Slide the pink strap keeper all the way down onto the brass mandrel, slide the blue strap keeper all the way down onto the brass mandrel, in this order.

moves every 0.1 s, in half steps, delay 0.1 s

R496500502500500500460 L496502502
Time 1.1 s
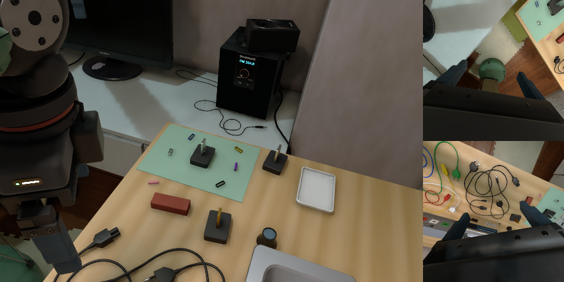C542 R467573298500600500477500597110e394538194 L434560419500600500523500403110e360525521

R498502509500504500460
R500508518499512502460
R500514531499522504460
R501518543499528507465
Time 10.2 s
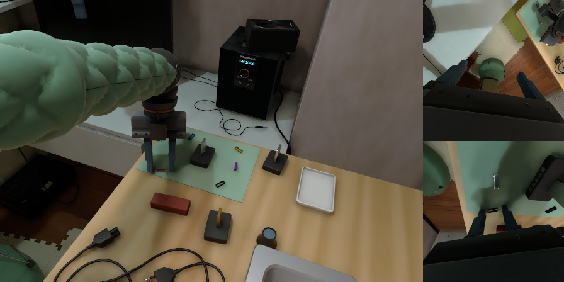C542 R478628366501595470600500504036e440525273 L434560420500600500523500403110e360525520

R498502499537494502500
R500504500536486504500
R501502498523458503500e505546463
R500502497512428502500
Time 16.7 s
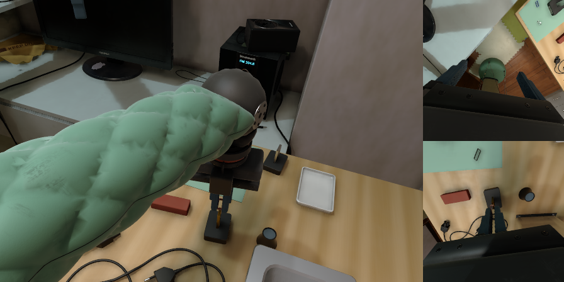C542 R509611330500600500598500482007e427533232 L434560419500600500523500403110e360525521

hold
hold
R497504500
R497508500500502500500
R497512500500504500500
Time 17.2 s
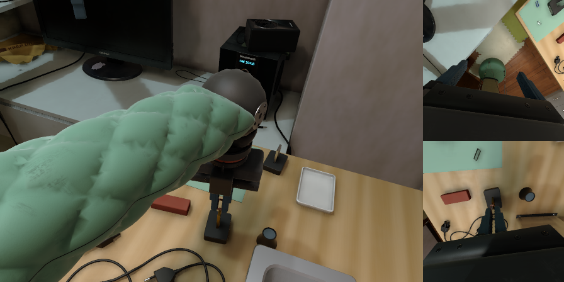C542 R509612330500600500598500482007e427533233 L434560420500600500523500403110e360525521

R497512500
R497512500
R497510500
R497510500
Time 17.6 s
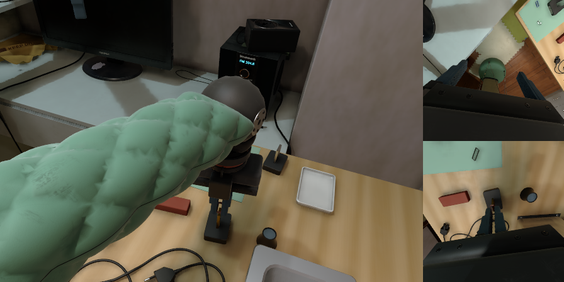C542 R509614330500600500598500480007e428534233 L434560420500600500523500403110e360525521

R497512500
R497512500
R497512500
R496514502
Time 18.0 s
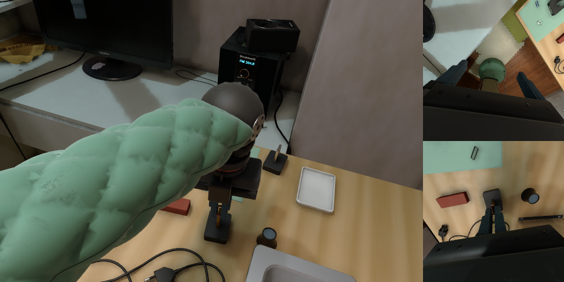C542 R509616330500600500598500480007e428535233 L434560419500600500523500403110e360525521

R496518502500502500500
R499516502
R497510500
R497508500
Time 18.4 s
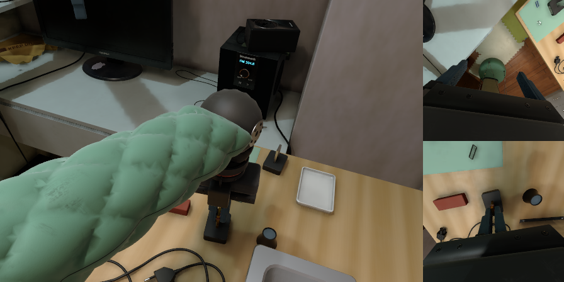C542 R509620330500600500598500479007e429536233 L435560420500600500523500403110e360525521

R497510500
R497510500
R497512500
R497512500
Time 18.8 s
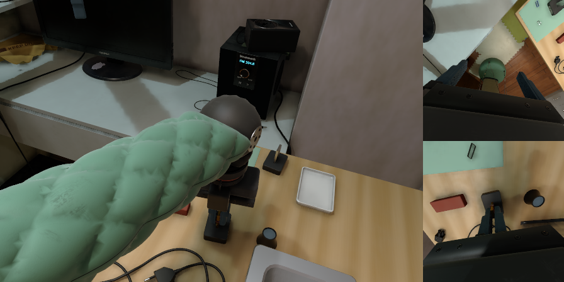C542 R509621330500600500598500479007e429537233 L434560419500600500523500403110e360525521

R497512500
R497510500
R497510500e518508528
R497510500
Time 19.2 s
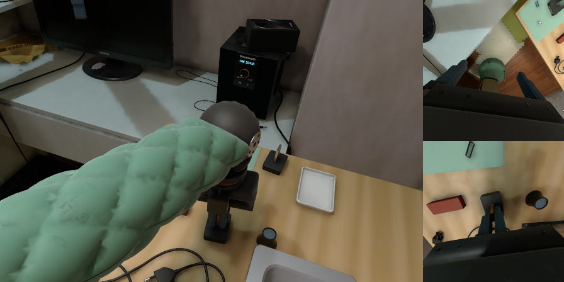C542 R509624330500600500598500479007e430538233 L435560419500600500523500403110e360525521

R499510502
R497508500
hold
hold
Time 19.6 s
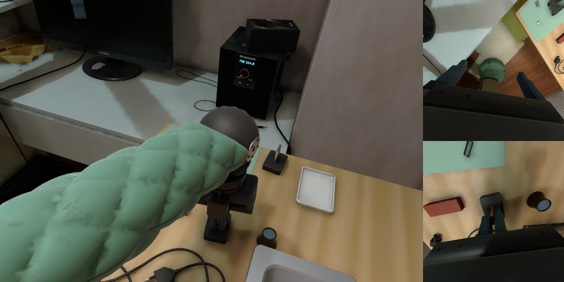C542 R509626330500600500598500479007e430538233 L434560420500600500523500403110e360525521

R497500500500500500517
hold
hold
hold
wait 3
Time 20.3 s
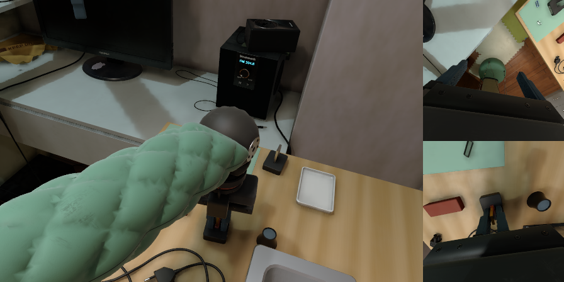C542 R509626330500600500598500479024e430538233 L434560419500600500523500403110e360525521

hold
R497490500
R497468500
R497448500
R497436503
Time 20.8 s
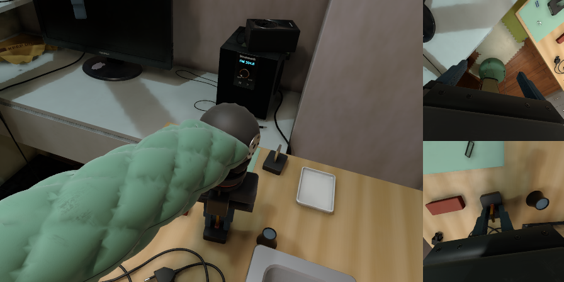C542 R509622330500600500598500479024e429536233 L435560419500600500523500403110e360525521

R495440509
R493454518500502500500e516486537
R490470534500504500500e521488546
R487474554500506500500e530490561
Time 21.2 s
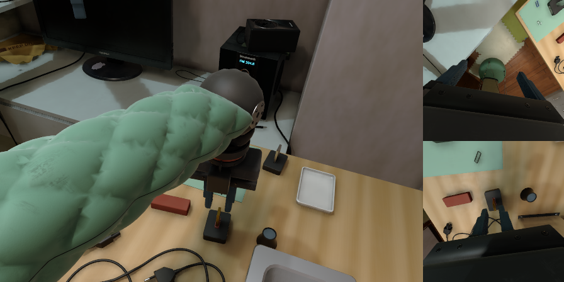C542 R509611332500600500598500479024e428532234 L434559419500600500523500403110e360525521

R481482573500508500500e535492573
R476488589500510500500e539492584
R474496598500510500500e541496591
R472498599500510500500e540500596
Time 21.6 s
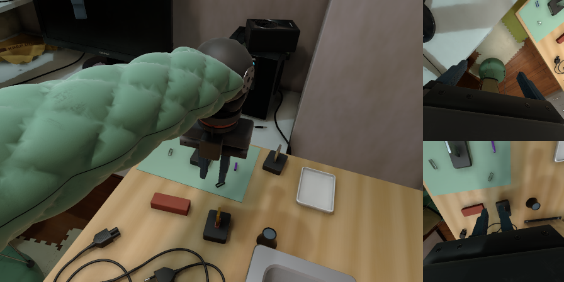C542 R505607349500600500596500472024e432527247 L435560420500600500523500403110e360525521

R473500602500510500500e539502600
R474500600500512500500e537504600
R474500598500512500500e533504598
R474502598501510498500e532508599
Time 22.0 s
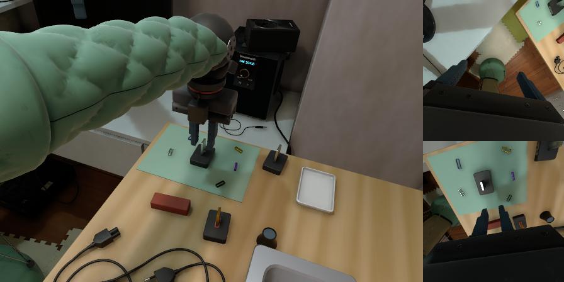C542 R500607371500600500593500464024e437523264 L434560420500600500523500403110e360525521

R477508587501508498500e529514594
R479518576500508500500
R482528560500508500500
R487536544501506498500
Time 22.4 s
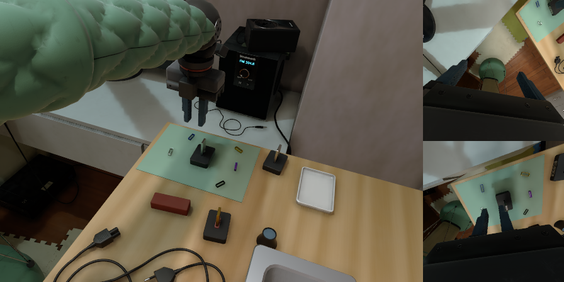C542 R496609388500600499591500459024e440523275 L434560420500600500523500403110e360525521

R491544529501506498500
R493550518500506500500
R495548509502506501500
R497538503
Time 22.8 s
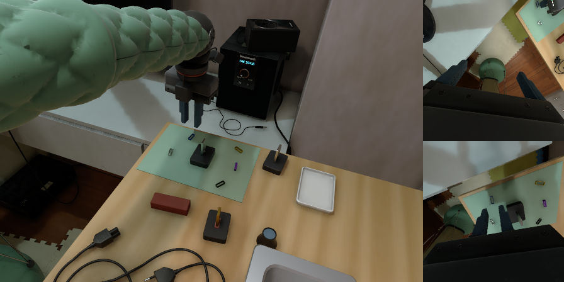C542 R494618395500600499589500455024e442526283 L434560420500600500523500403110e360525521

R498526499501502498500
hold
R497502497
hold
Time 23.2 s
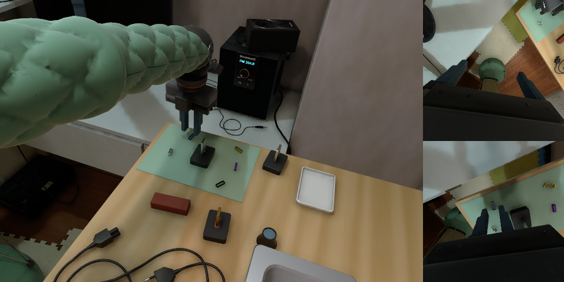C542 R494624396500600500588500453024e444529284 L434560420500600500523500403110e360525521

hold
hold
hold
R500500497e509516523
hold
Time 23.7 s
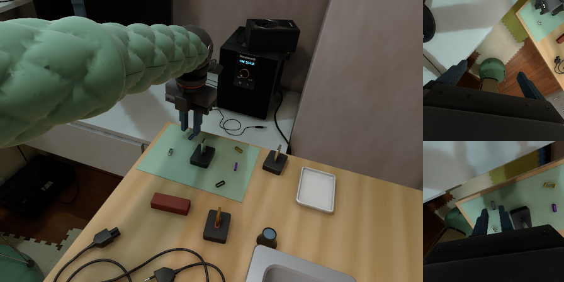C542 R494624396500600500588500453024e444529284 L434560420500600500523500403110e360525521

R498500496
hold
hold
R497508497
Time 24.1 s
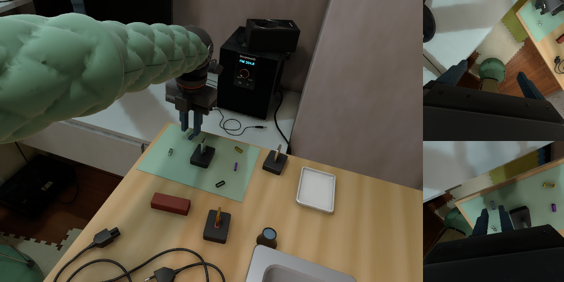C542 R494624396500600500588500453024e443528284 L434560420500600500523500403110e360525521

R497516497
R497520497
R498522499500498500500
R498518499
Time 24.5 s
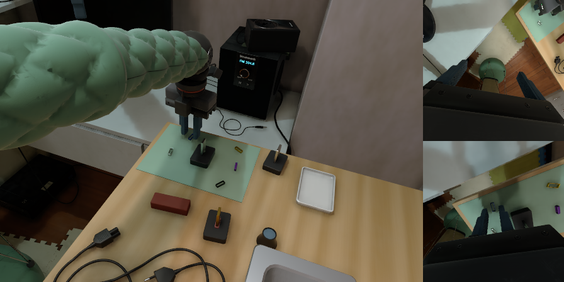C542 R494628396500600500588500453024e444530284 L434560420500600500523500403110e360525521

R498512499500500500500
hold
R497502497
hold
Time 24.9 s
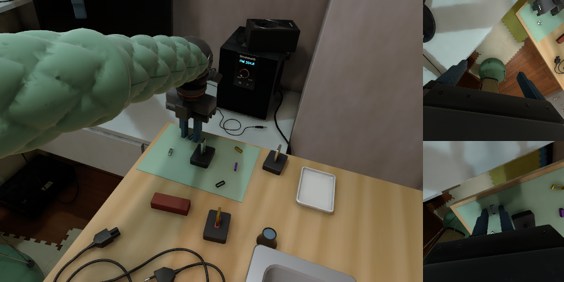C542 R493629396500600500588500453024e445531284 L434560420500600500523500403110e360525521

hold
R500500497500500500476
hold
hold
hold
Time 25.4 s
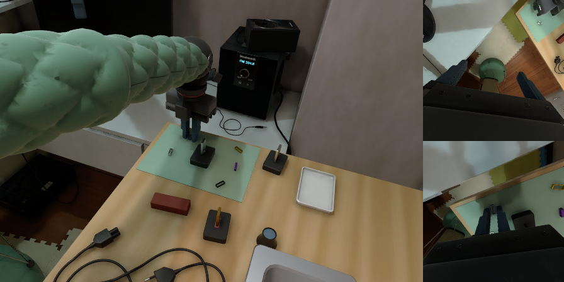C542 R494629396500600500588500453006e445531284 L434560420500600500523500403110e360525521

hold
hold
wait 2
R498476499
R497452497500498500500
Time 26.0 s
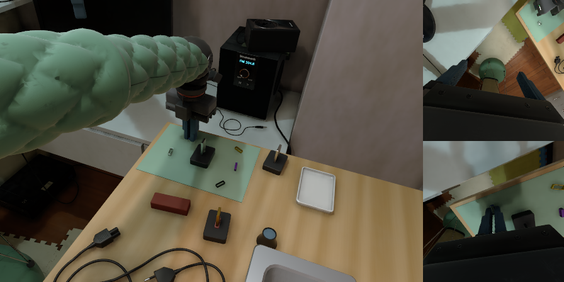C542 R494629396500600500588500453007e445531284 L434560420500600500523500403110e360525521

R498438493500494500500
R500438487500494500500
R505444475500494500500e498496499
R508456462500494500500e499500489
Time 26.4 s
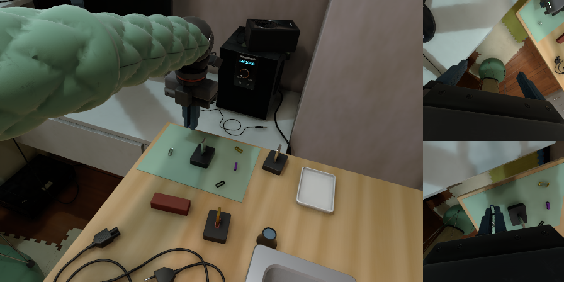C542 R494617395500600500590500456007e442527282 L434560420500600500523500403110e360525521

R513468443500494500500e500510474
R516478425500492500500e499516460
R518486409500490500500e498522449
R522494399500490500500e497526443
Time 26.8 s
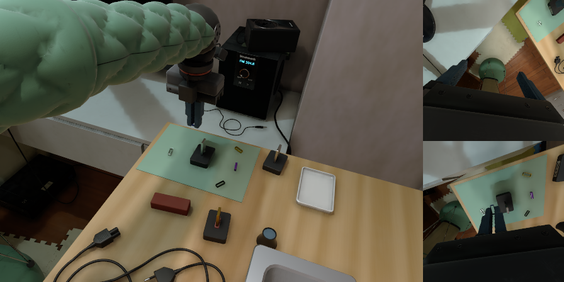C542 R497609381500600500592500462007e438524267 L434560420500600500523500403110e360525521

R525500391500490500500e496530439
R525500388499490502500e494532441
R524500390499490502500e493532445
R525500391500488500500e491530445
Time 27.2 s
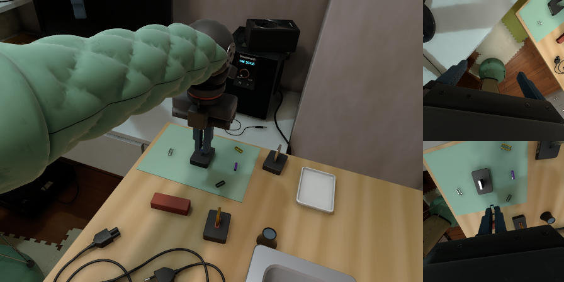C542 R502609361500600500595500468007e435526254 L434560420500600500523500403110e360525521

R525502388498488499500e491532448
R524502393498490499500e491532454
R518504416500492500500e497528472
R512506442500494500500e503522490
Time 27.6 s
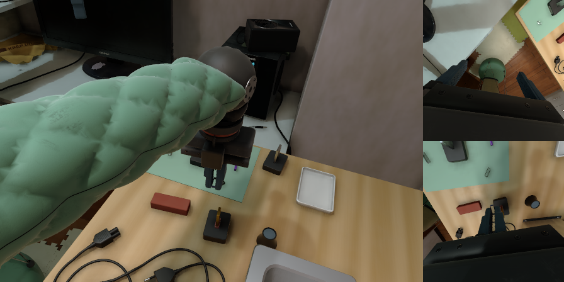C542 R508609335500600500597500477007e428531235 L434560419500600500523500403110e360525521

R506506471
R500504490
R497506500
R496510502500498500500
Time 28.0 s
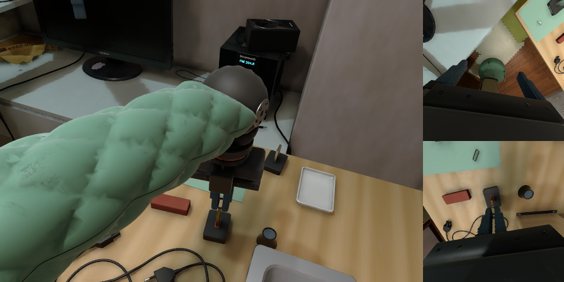C542 R509610329500600500598500479007e427532232 L435560419500600500523500403110e360525521

hold
R497502500
hold
hold
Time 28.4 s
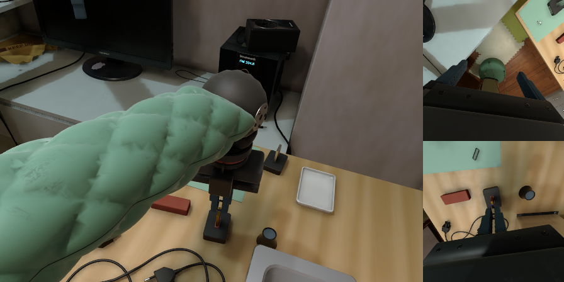C542 R509611329500600500598500480007e427533232 L434560419500600500523500403110e360525521

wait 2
R497500503
R496500505
R496500505
hold
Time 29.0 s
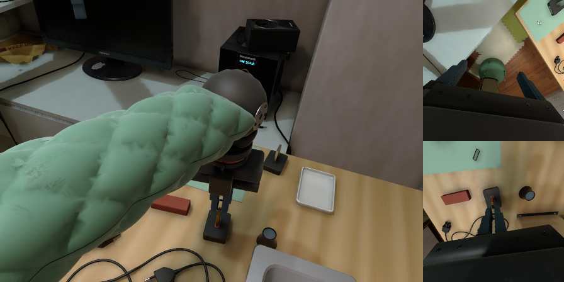C542 R509611330500600500598500480007e427532232 L434560419500600500523500403110e360525521

hold
hold
R497502500
R497506500498502499500
R497510500
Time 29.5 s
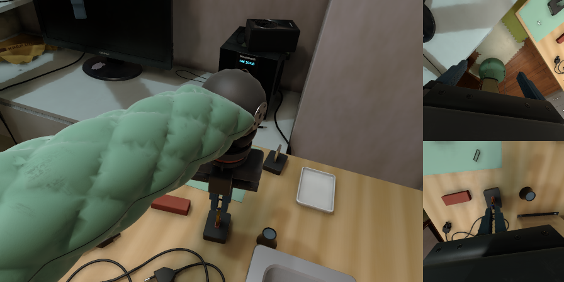C542 R509612330500600500598500479007e427533233 L434560419500600500523500403110e360525521

R496512502
R496512499
R496512499
R497510500
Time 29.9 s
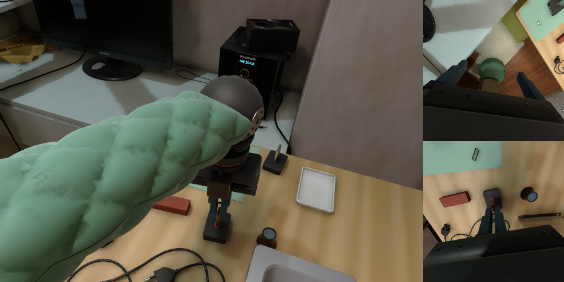C542 R509615330500600500598500479007e428534233 L434560420500600500523500403110e360525521

R497510500
R497510500
R497512500
R497514500
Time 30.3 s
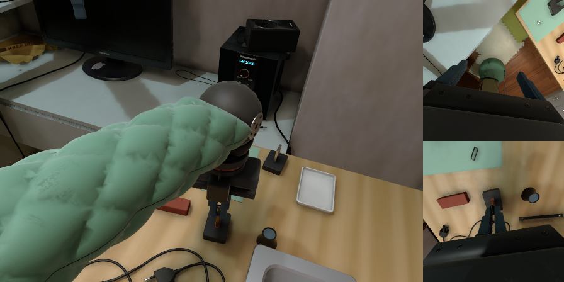C542 R509617330500600500598500479007e428534233 L434560419500600500523500403110e360525521

R497512500
R496510502
R496510502
R497512500
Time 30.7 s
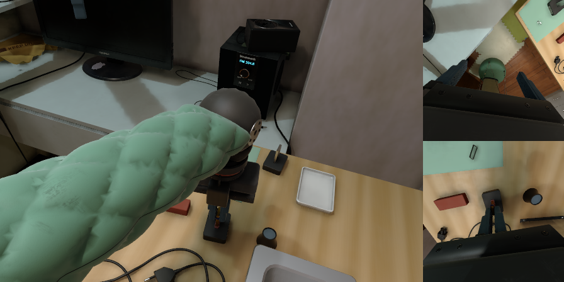C542 R509619330500600500598500479007e428535233 L435560419500600500523500403110e360525521

R497512500
R497510500
R497510500
R497510500
